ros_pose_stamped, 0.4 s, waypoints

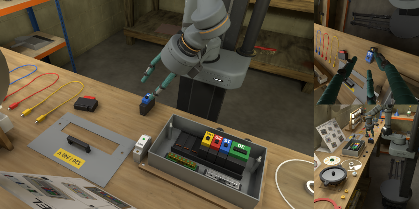R 406 -67 958, -1 -51 -86, -85 46 -26, 61. Camera 933 198 1401, -68 -32 -66, -45 89 3
pose: {position: {x: 0.4062, y: -0.0669, z: 0.9583}, orientation: {x: 0.468, y: -0.844, z: 0.226, w: 0.134}}
gripper: {position: 0.0615}

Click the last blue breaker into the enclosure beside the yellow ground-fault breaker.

pose: {position: {x: 0.4035, y: -0.1017, z: 0.9137}, orientation: {x: 0.465, y: -0.845, z: 0.229, w: 0.134}}
